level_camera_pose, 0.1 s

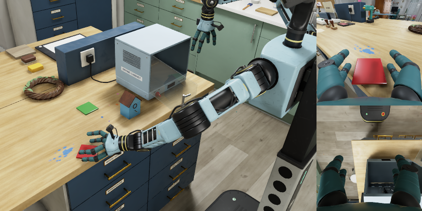R 258 640 1439, 2 100 -1, -67 0 -74, 112, tips 19 -66 131, 19 66 131, -19 66 131, -19 -66 131. L -227 854 920, -97 24 9, 9 0 100, 89, tips 19 53 131, 19 -53 131, -19 -53 131, -19 53 131. Camera 889, 3 57 82, 100 -5 0
R564660610502600499433500426112t500500500i500500500m500500500r500500500 L443713480403524509509500600089t500500500i500500500m500500500r500500500

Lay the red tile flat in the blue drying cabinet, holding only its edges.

L443715480403524509509500600089t500500501
